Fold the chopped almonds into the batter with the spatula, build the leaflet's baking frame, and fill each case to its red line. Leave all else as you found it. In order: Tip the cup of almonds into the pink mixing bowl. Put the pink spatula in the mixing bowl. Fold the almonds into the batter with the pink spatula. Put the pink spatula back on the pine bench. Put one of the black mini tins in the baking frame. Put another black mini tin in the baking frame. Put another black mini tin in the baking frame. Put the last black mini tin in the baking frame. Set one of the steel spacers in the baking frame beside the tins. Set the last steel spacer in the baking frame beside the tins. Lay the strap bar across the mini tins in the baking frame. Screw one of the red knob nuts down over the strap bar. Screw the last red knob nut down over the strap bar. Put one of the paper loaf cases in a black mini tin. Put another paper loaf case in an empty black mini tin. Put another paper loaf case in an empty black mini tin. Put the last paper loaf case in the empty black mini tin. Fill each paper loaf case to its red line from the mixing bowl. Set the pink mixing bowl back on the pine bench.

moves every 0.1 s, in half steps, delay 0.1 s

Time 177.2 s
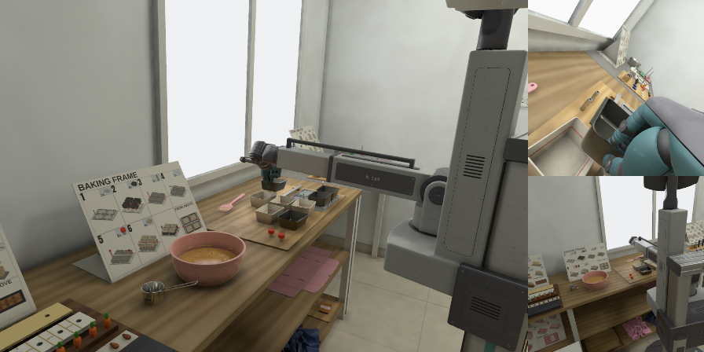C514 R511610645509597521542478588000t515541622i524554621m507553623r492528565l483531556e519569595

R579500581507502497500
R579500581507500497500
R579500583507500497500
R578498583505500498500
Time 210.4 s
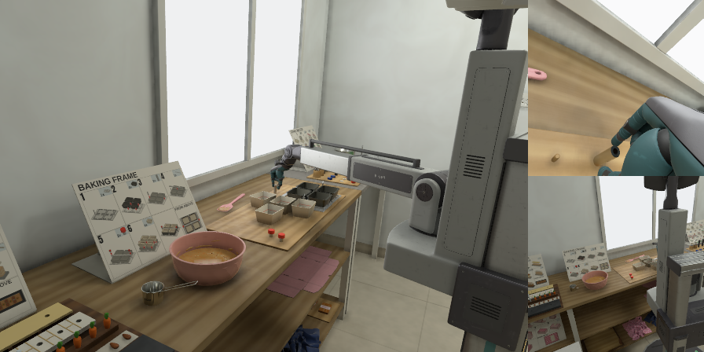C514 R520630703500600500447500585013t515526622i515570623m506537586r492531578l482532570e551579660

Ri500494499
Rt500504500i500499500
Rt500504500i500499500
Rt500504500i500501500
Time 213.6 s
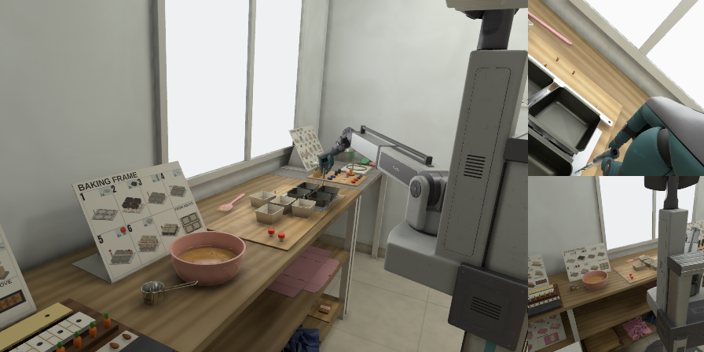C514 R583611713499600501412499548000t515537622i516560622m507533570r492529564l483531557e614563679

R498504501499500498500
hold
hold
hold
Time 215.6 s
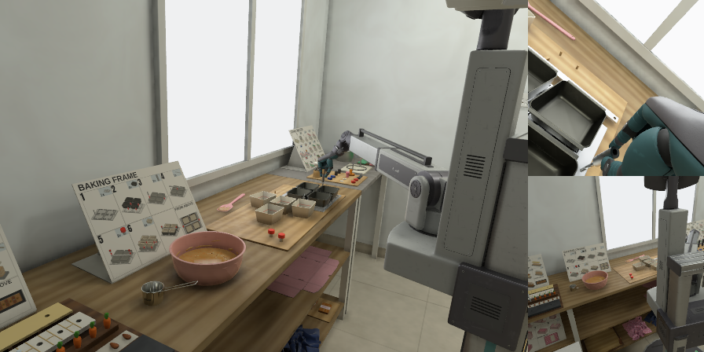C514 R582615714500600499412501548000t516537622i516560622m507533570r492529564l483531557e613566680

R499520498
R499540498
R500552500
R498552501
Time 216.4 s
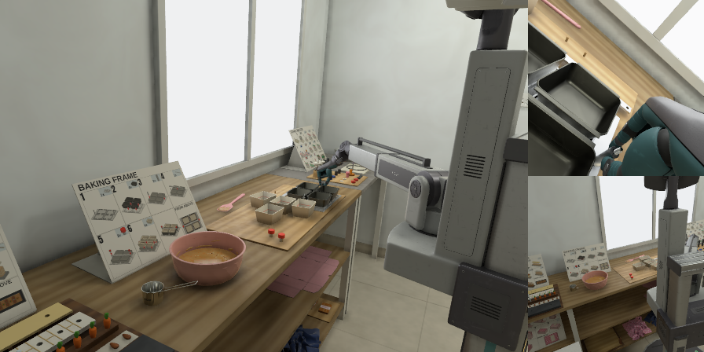C514 R583629713500600499412500548000t516537622i516560622m507533570r492529564l483531557e613578680

hold
Rt500507497i500495499r500500499
Rt500502499i500498500
R498498501t500499500i500501500r499500500
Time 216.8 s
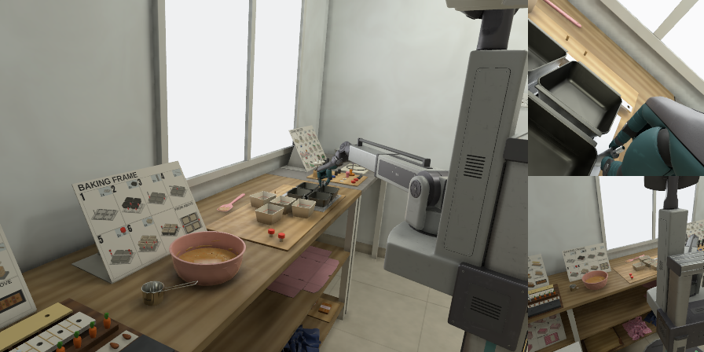C514 R583629713500600499412500548000t516537622i516560622m507533570r492529564l483531557e613578680

Rr499500500
Rt500499500i500501500r500500499
Ri500501500r500500499
Rt500497500i499503501
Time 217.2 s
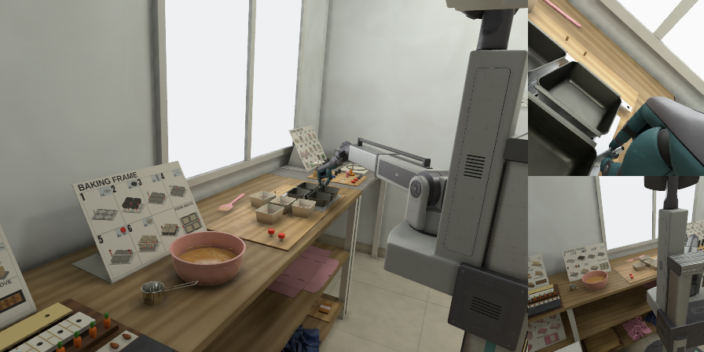C514 R582628713500600499412501548000t516535622i516562622m507533570r492529565l483531557e613578680

Rt500493500i499506501m500500504r500500503l500499504
Rt500492500i499507501m500501506r500499505l500500504
Rm500502511r500502509l500500509
R500500500t499496500m500501506l500500505
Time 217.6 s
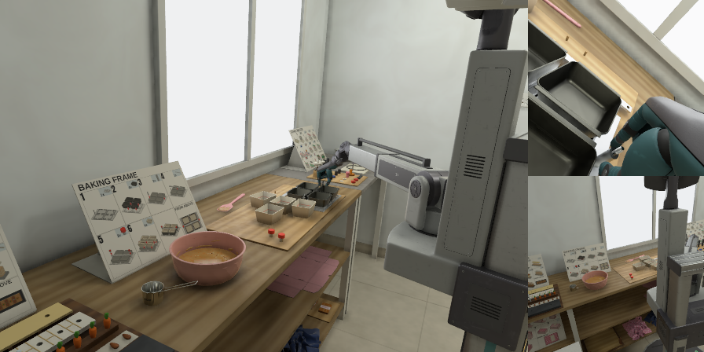C514 R583628713500600499412501548008t516528622i515568623m507533575r492528568l482531560e613578680

Rm500500507r500501504l500501508
Rm500501506r500501503l500501506
Rr499501503l500501502
Rl500501502
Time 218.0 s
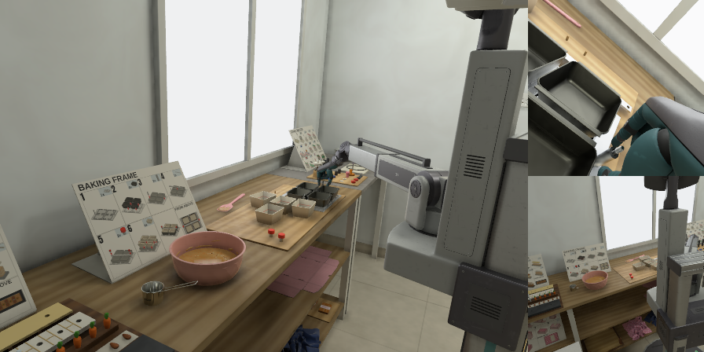C514 R583628713500600499412500547011t515526622i515569623m507534583r492530575l482531567e613578680

Rm499502502r499501502l500501502
R498496501
R498482501
R499468498m500500501
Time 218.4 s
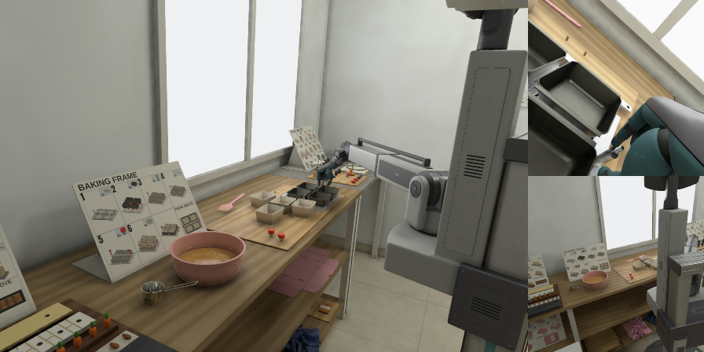C514 R583628714500600499412501548013t515525622i515569623m506536586r491531578l482532570e613577680

R499460498
R498458501
R498468501
R498478501
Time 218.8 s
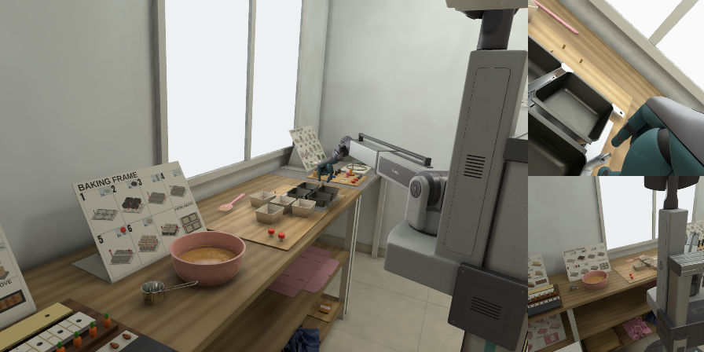C514 R583621713500600499412501548013t515525622i515569623m506536587r491532578l482532570e613571680

hold
hold
hold
hold
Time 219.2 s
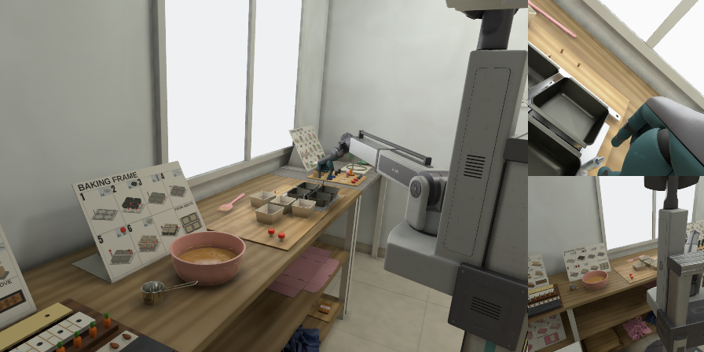C514 R583618713500600499412501548013t515525622i515569623m506536587r491532578l482532570e613568680

hold
Rt500496501i501505501m500502504
Rt500486502i500517500m499512519
Rt500474501i504527497m499539533
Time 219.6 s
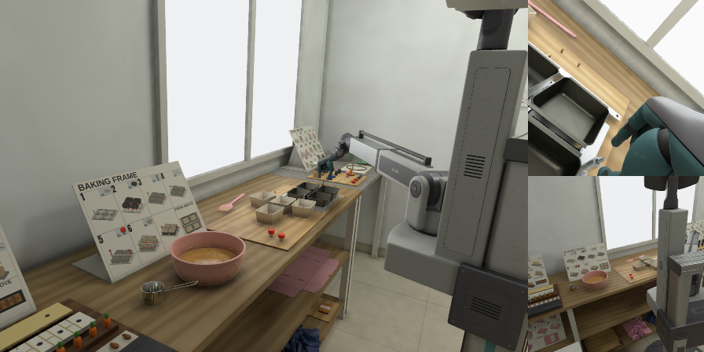C514 R583618713500600499412501547016t515523623i515572623m506537589r491532578l482532570e613568680

Rt500472500i506525497m499560531
Rt500477498i506519496m501549517
Ri505510498m501531503
Rm501515499
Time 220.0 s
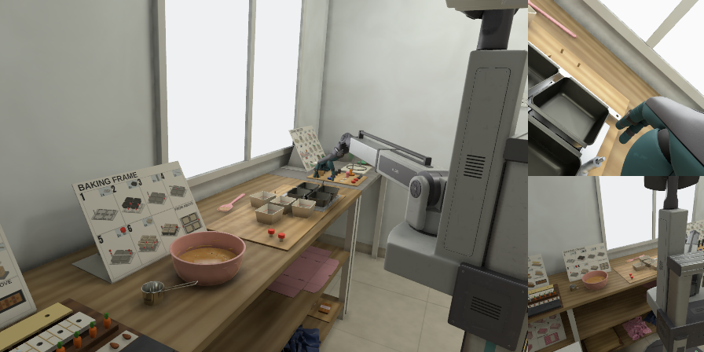C514 R583618713500600499412501547089t515493623i521601620m505594624r491532578l482532570e613568680

hold
R496500500t500501500i501498501m500498500
R480500494499500498500t500505500i501495502m500491500
R464500488t500509500i500492503m500489500
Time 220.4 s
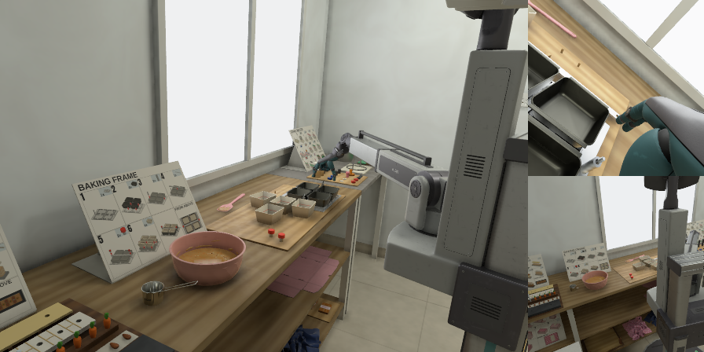C514 R582618713500600499412501548093t515490622i524603619m506601623r491532578l482532570e611568679

R453500484499500498500t500511500i500491503m500489500
R449500484498500496500t500511500i500490502m500489500
R446500483t500511500i500489502m500489500
R449500484499500498500t500511500i500489501m500489500
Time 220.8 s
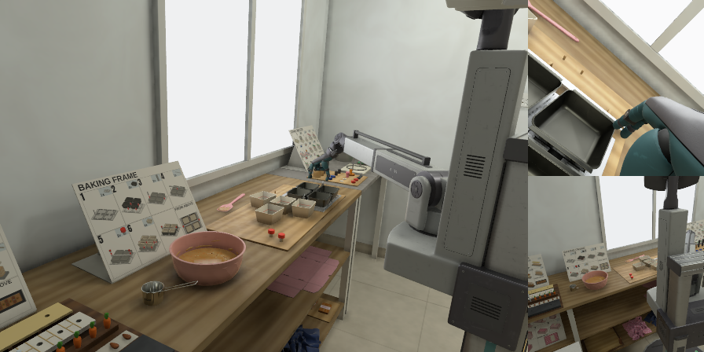C514 R573618710502600498412503547075t515501622i524593622m506589623r491532578l482532570e604568677

R448500482499500498500t500509500i500489500m500489500
R446500483499500498500t500507500i500490500m500489500
R446500483498500496500t500506500i500491500
R449500484t500506500i500491500m500494500
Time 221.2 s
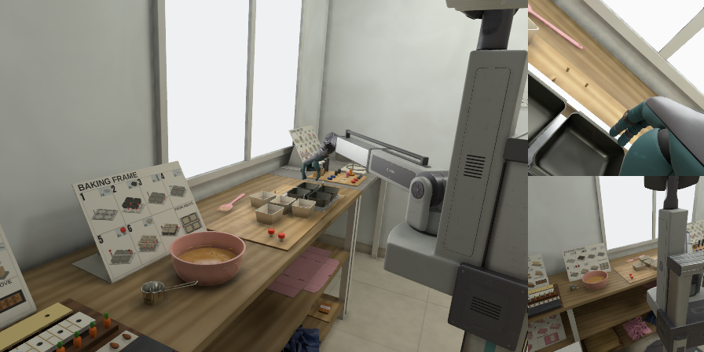C514 R562618707504600497412504547049t515513622i524579623m506575623r491532578l482532570e594568674

R447500485499500498500t500507500i500494500m500496500
R447500485t500508500i500494500
R446500483499500498500t500508500i500497500
R448502482498500496500t501509498i499492499m500494498r500499498l501500500
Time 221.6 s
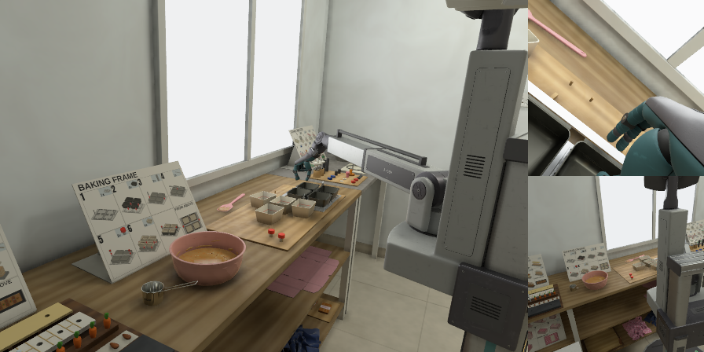C514 R551618703506600497412506547034t515521622i524570623m506569623r491532578l482532570e583567672

R450508483t500501500i500499500m500499500r500500499l500500501
R454518486499500498500t500501500
R462532489
R473542493
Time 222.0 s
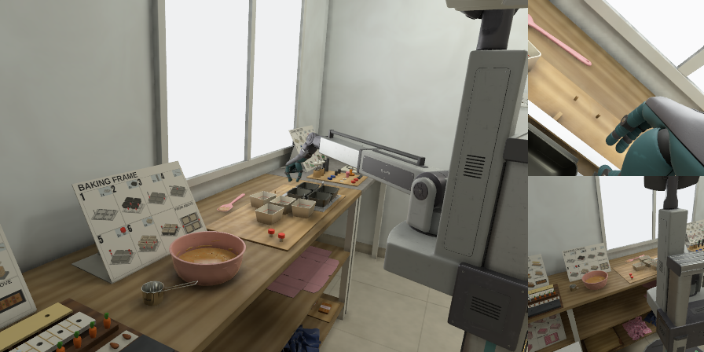C514 R541620699508600496412509547025t515526622i523566623m506567623r491531578l482532570e573568669

R485540496i500501500
R496532500
R500520500
hold
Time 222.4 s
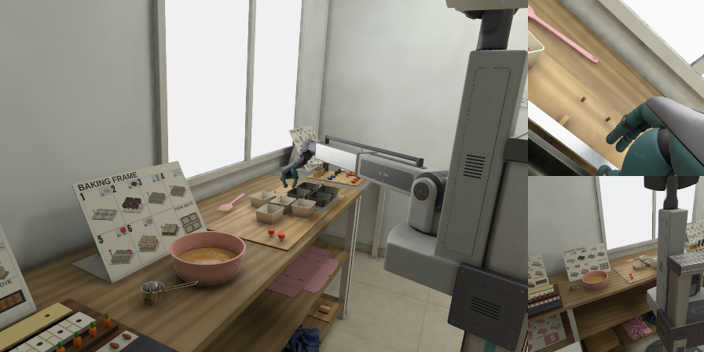C514 R537629698508600496412509547026t515527622i524568623m506567623r491532578l481532570e570576668

hold
hold
hold
hold
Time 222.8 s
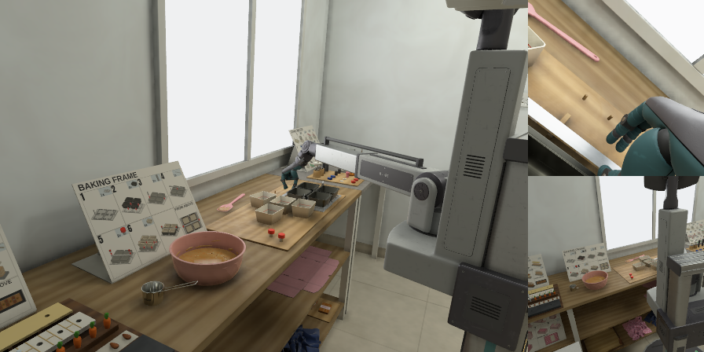C514 R537629698508600496412509547026t515527622i524568623m506567623r491532578l481532570e570576668

R503498501
hold
hold
hold
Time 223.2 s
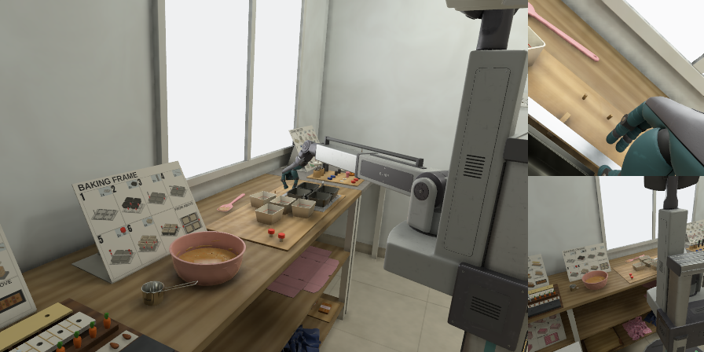C514 R537629698508600496412509547026t515527622i524568623m506567623r491532578l481532570e570576668

R498512501499498498500
R498524501
R498528501500500500500
R500526500
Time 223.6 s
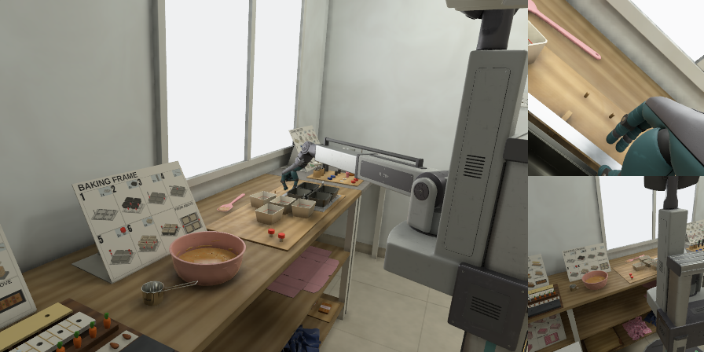C514 R537631698508600495412510547026t516527622i524568623m506567623r491532578l481532570e570578669

R498518501t499499500
R497510503
R497504503t499498500
hold
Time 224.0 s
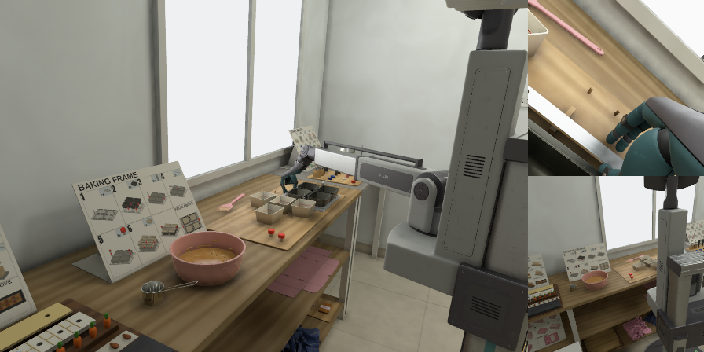C514 R536635699508600496412509547026t516528622i524568623m506567623r491532578l481532570e569581669

hold
Rt498499500
Rt499501500i500497500m500498500
Rt499505500i500494500m500494500
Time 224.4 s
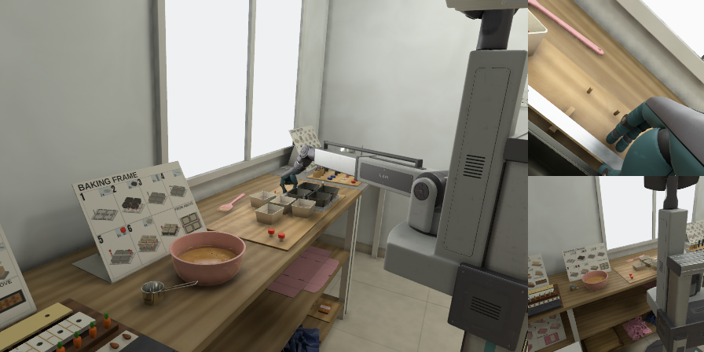C514 R536635699508600496412509547026t515527622i524568623m506567623r491532578l481532570e569581669

Rt500505500i500494499
Rt500505500i500494499m500494500
Rt500504500i500496499m500494500
Rt500499500i500498500m500499500
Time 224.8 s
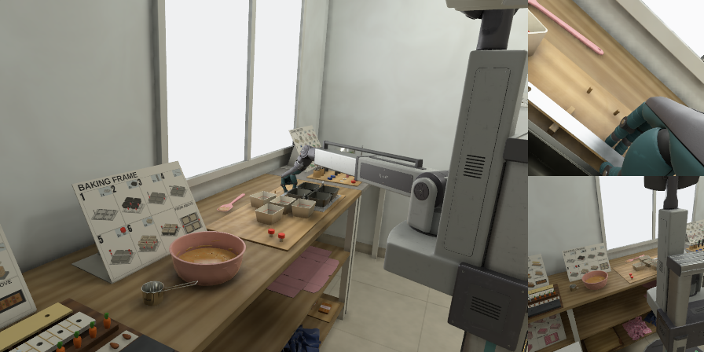C514 R536635699508600496412509547016t515531622i524562623m506562623r491532578l481532570e569581669

Rt500504499i500502501m500498499
Rt501509497i499500500m500497498r501499496l501500498
R500498500t501512496i499498499m500495497l502499496
R500480500m500494497r500499496
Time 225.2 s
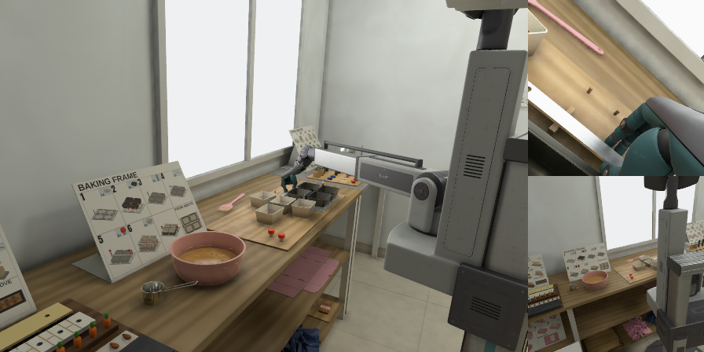C514 R536635699508600496412509547014t515532622i523562623m506561623r491531577l482532569e569581669

R500462500t501510497i500495499m500492497r500499496l502500496
R500450500r500499496l502500496
R505446496r500499496l501500496
R530454480501500502500r500499496l501499496
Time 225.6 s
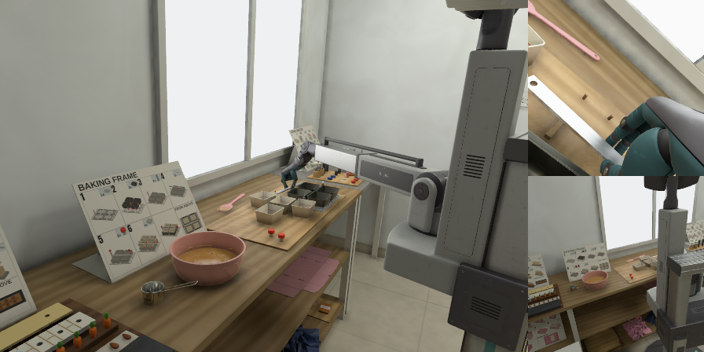C514 R537627699508600496412509547013t516533622i524562623m507560623r492530572l483531564e570573668

R558466463502500504500r500499496l500499496
R579474451502500504500r500499496
R587478445502500504500r500499496l500500498
R587480445502500504500t500510497r500500496l501501498
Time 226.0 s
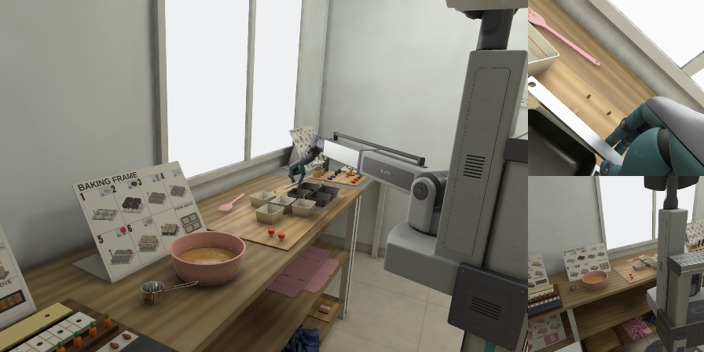C514 R550620690506600497412506547013t516533622i524561623m507560623r492529568l483530559e585568657

R578484449502500504500
R554498464i499496499r500500497
R533510481
R512510492
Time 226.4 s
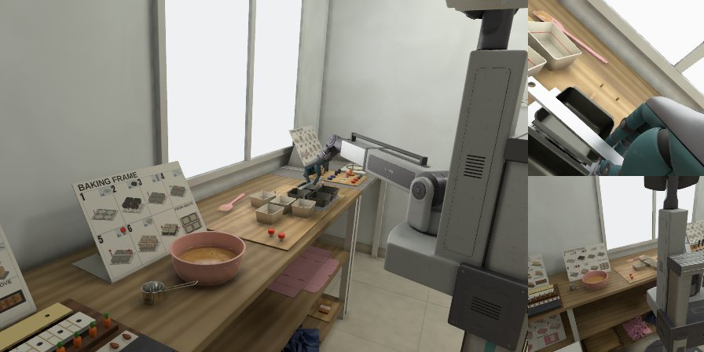C514 R563617681503600499412503547013t515533622i524561623m507560623r492529566l484531557e596568649

hold
hold
hold
hold
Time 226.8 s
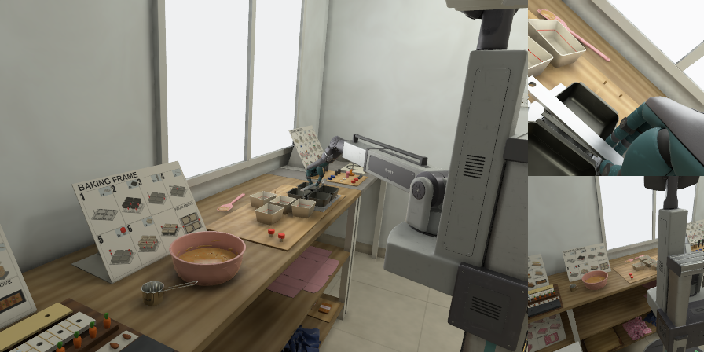C514 R565619680503600498412504547013t515533622i524561623m507560623r492529565l484531557e597568648

hold
hold
hold
R496506502502496499500
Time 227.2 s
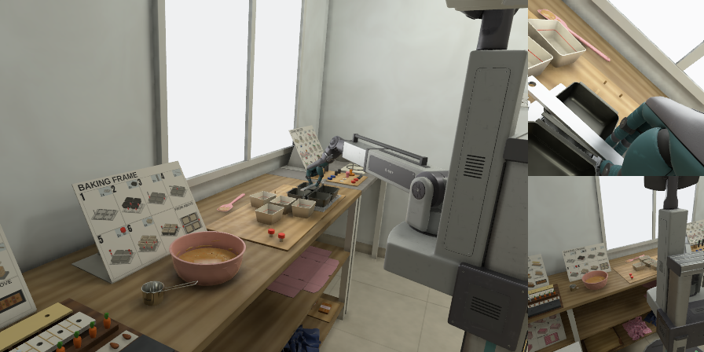C514 R565619680504600498412504547013t515533622i524561623m507560623r492529565l484531557e597568648

R496510502503492497500
R496510502503492497500
R498506501503494497500
hold
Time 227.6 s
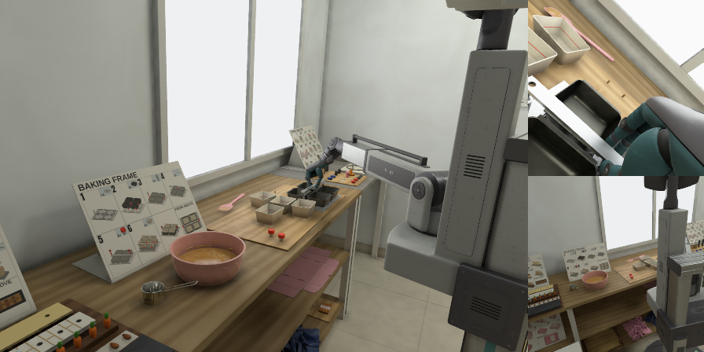C514 R564620681505600500410505544013t515533622i524561623m507560623r492529565l484531557e596570648

hold
hold
R498502501
R498506501502502499500
